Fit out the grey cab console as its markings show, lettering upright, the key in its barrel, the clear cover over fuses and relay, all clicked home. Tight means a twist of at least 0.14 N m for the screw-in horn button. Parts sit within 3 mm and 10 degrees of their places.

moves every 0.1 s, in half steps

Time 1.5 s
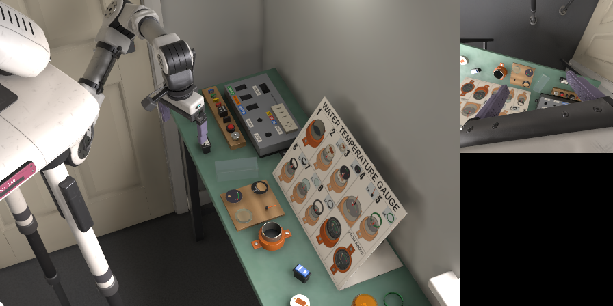C550 R463796520501600499423501564110e422768595

hold
B501497500
B505489500
B509479500
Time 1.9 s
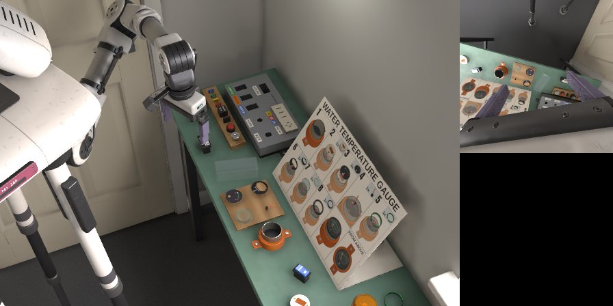C550 R465796520501600499423501564110e423768595

B513471500
B514468500
B513469500
B511475500
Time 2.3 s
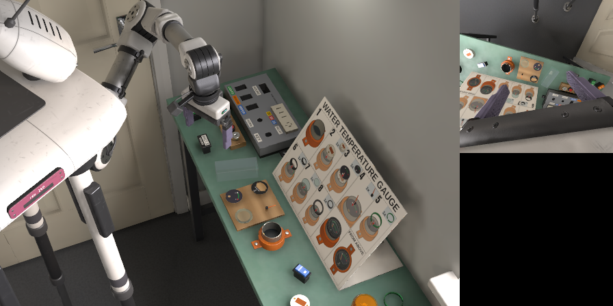C550 R480796515501600499423501564110e437768591

B507484500
hold
hold
hold
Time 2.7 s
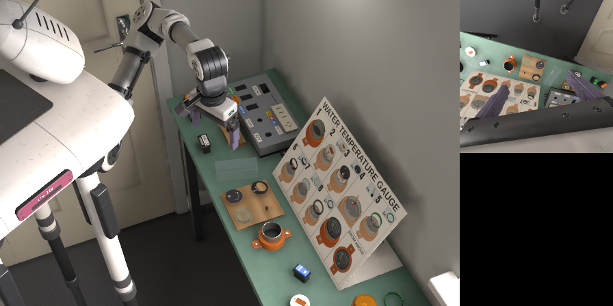C550 R482796515501600499423501564110e441768590

hold
hold
hold
hold
R513516488500500500460
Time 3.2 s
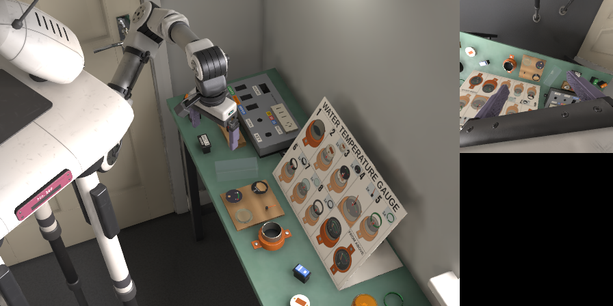C550 R482796515501600499423501564110e441768590

R528534472500500500460
R542550458500502500460
R551560451
R557568445500502500460
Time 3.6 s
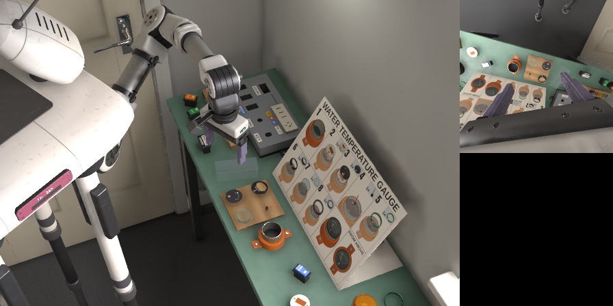C550 R490806507500600500424500565083e450769585

R559572441500502500463
R560572439
R561572440499502497500
R561574440
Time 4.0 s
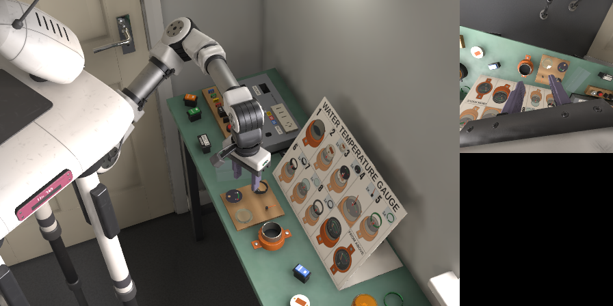C550 R502821495500600500425500566046e464772576

R561574440498502499500
R561574440
R561572440498502499500
R561572440
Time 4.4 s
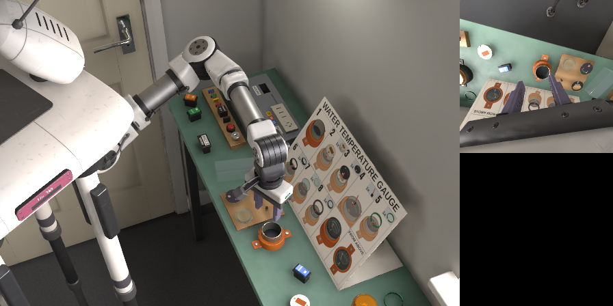C550 R515836482499600500426500567046e477779564

R561572440501502498500
R561572442501502498500
R558570443
R550566453498502499500
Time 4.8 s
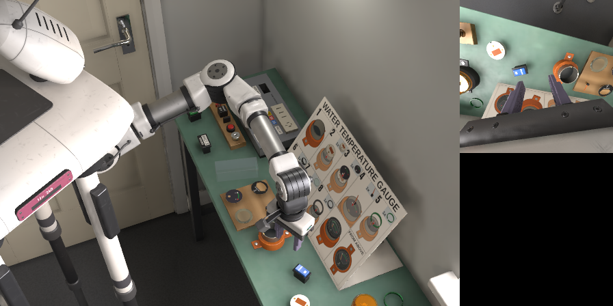C550 R526850472500600501426499568046e486788551

R540560462
R526550476
R515538484
R507522494
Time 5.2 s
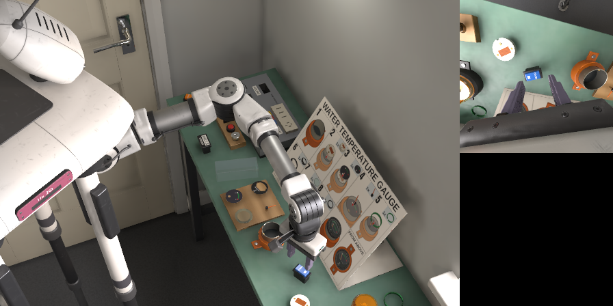C550 R533862464499600500427500568046e490794543

hold
hold
R500498500500502500500
hold
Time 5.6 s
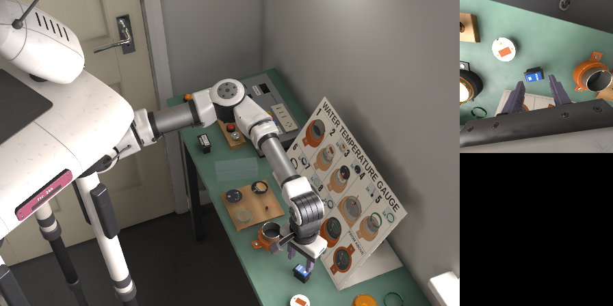C550 R534863464500600500427500569046e490795543

R500500500
R500502500
R506512500500498500500
R511522498
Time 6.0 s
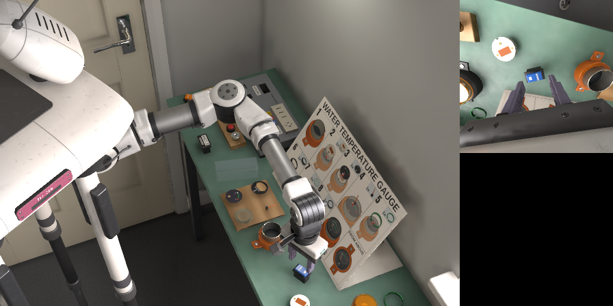C550 R535865464500600500427500568046e491795543

R509518499
hold
R502500501
hold
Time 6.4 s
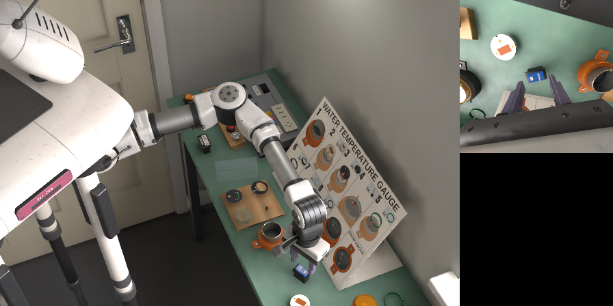C550 R536866464500600500427500568046e491796542

R500504500
R498516499
R500528500
R500532500
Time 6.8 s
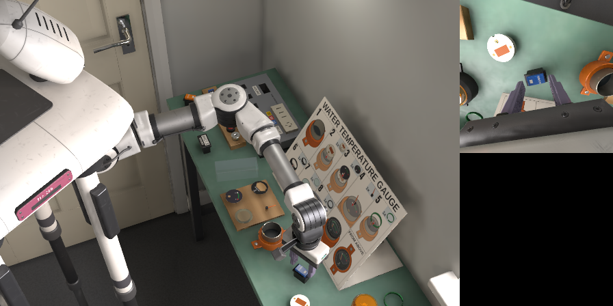C550 R535870464500600500427500568046e491798542

R500528500
R500516500
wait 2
R500500500500500500460
R500500500500500500460
R500500500500500500460
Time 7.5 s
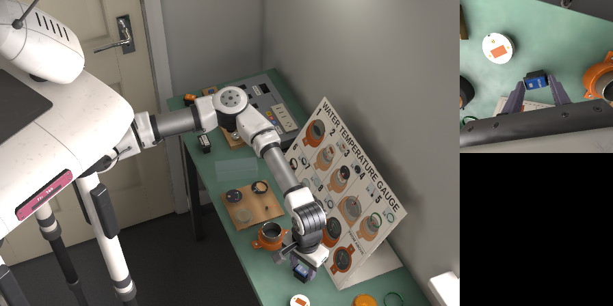C550 R535873464500600500427500568046e491800542

hold
hold
R500500500500500500490
R500500500500500500490
R500500500500500500490
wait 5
R500500500500500500510
R500500500500500500508
hold
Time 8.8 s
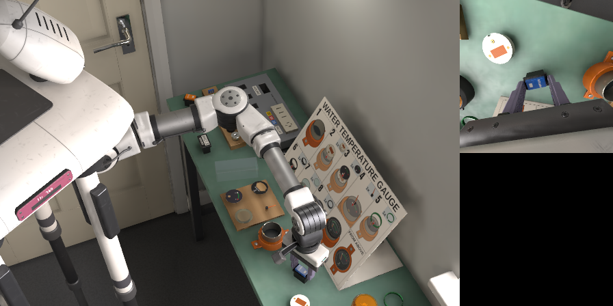C550 R535873464500600500427500568043e491800542

hold
hold
hold
R500490500
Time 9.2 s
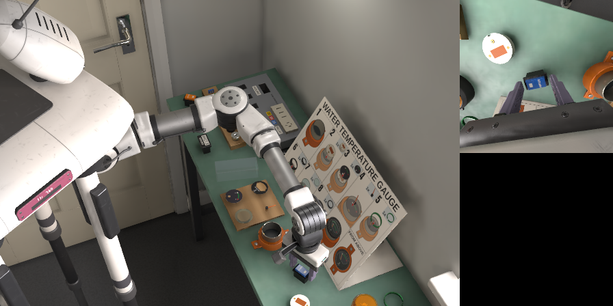C550 R535873464500600500427500568051e491800542

R500474500
R500466500
R500468500
R500476500
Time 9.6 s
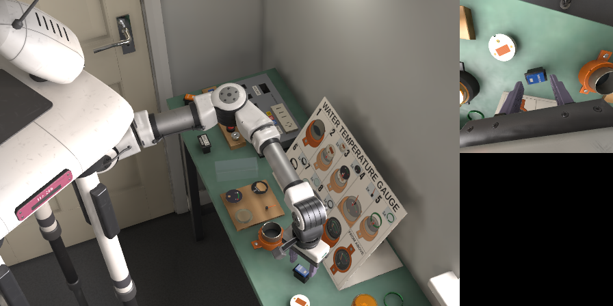C550 R535867464500600500427500568051e491797542

hold
hold
hold
R500518500
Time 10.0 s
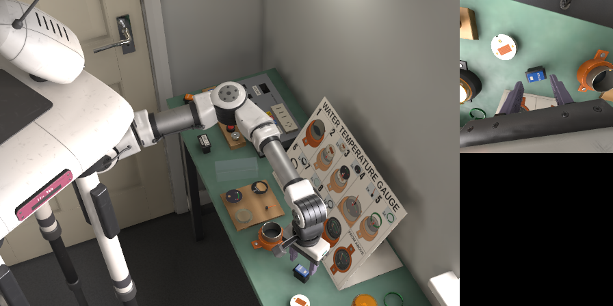C550 R535866464500600500427500568051e491796542

R500532500500498500500
R500536500
R501528498
R500516500
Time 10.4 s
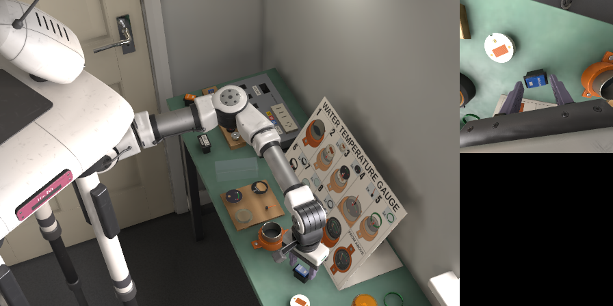C550 R535872464500600500426500568051e491799542

R500506500
hold
R500500500500500500460
R500500500500500500460
R500500500500500500460
hold
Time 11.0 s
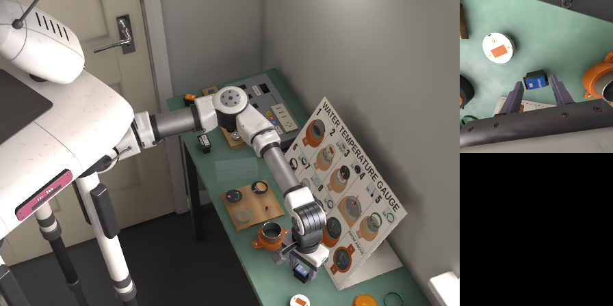C550 R535873464500600500426500568046e491800542

R500500500500500500460
R500500500500500500490
R500500500500500500490
R498500499500500500490
hold
R500500500
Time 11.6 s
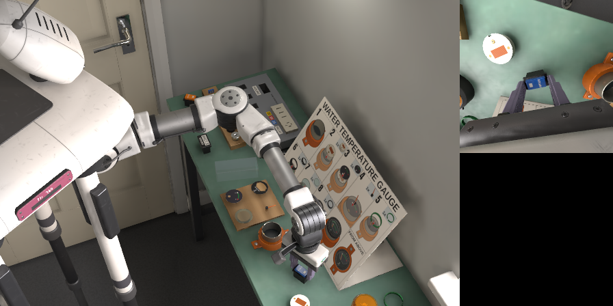C550 R535873464500600500426500568043e491800542

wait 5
R500500500500500500510
R500500500500500500508
hold
hold
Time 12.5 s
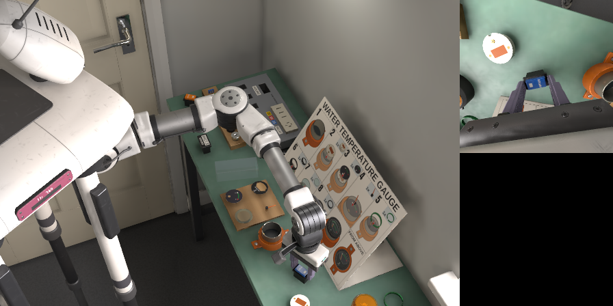C550 R535873464500600500426500568048e491800542

hold
hold
R500492500
R500476500
R500466500
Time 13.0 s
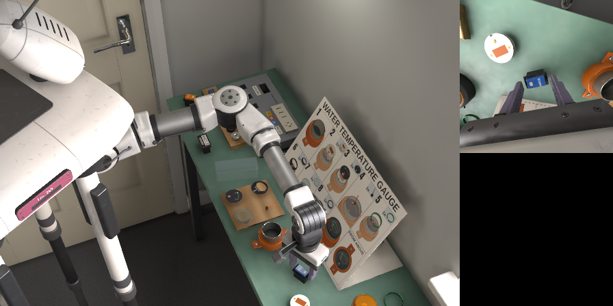C550 R535871464500600500426500568051e491799542

R500466500
R500476500
R500488500
hold
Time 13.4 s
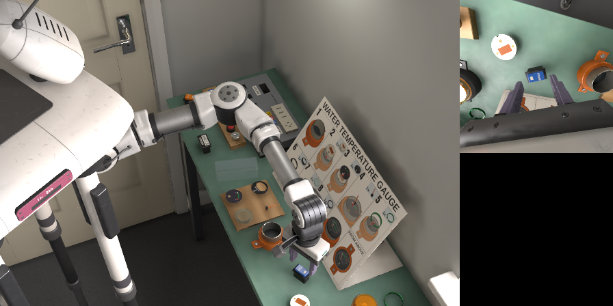C550 R535866464500600500426500568051e491796542

hold
hold
R500516500
R498530499
R499534497
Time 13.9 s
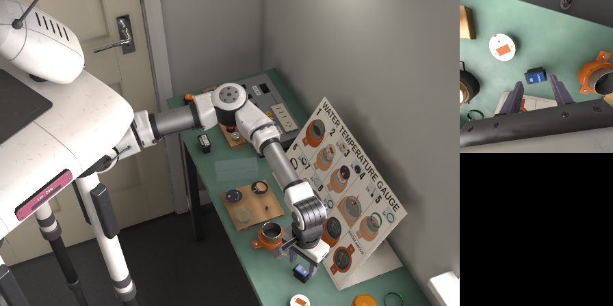C550 R535869464500600500426500568051e491798542

R499526497
R500516500
hold
hold
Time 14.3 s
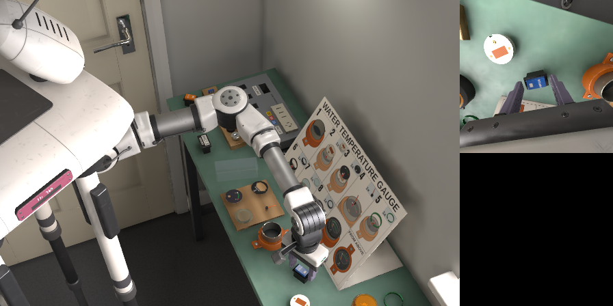C550 R535873464500600500426500568051e491800542

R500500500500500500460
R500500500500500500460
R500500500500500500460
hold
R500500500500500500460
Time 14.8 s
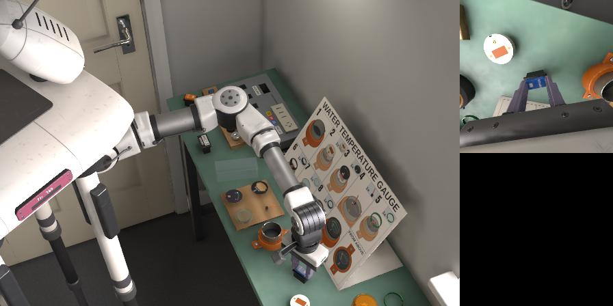C550 R535873464500600500426500568033e491800542

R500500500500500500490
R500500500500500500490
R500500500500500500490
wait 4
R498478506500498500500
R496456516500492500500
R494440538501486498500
